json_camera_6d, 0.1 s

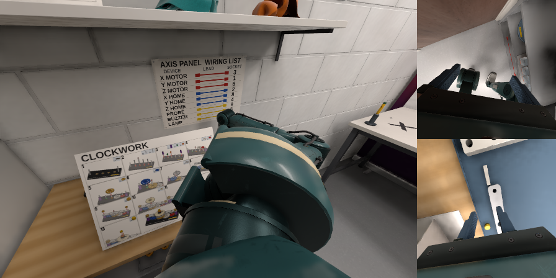R 73 85 711, 0 82 57, 93 -22 31, 43. L -284 599 272, -8 77 63, 18 -61 77, 110. Base. Head -72 34. Camera 1312, 0 -82 -57
{"right": {"position": [0.073, 0.085, 0.711], "rotation": [-0.378, -0.523, 0.764, 0.926, -0.217, 0.309], "gripper": 0.043}, "left": {"position": [-0.284, 0.599, 0.272], "rotation": [-0.981, -0.174, 0.086, 0.176, -0.613, 0.770], "gripper": 0.110}, "base": [0.000, 0.000, 0.000], "head": [-1.260, 0.601]}

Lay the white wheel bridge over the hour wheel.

{"right": {"position": [0.073, 0.085, 0.711], "rotation": [-0.378, -0.522, 0.765, 0.926, -0.217, 0.309], "gripper": 0.043}, "left": {"position": [-0.284, 0.599, 0.272], "rotation": [-0.981, -0.174, 0.086, 0.176, -0.613, 0.770], "gripper": 0.110}, "base": [-0.004, 0.000, 0.000], "head": [-1.258, 0.601]}
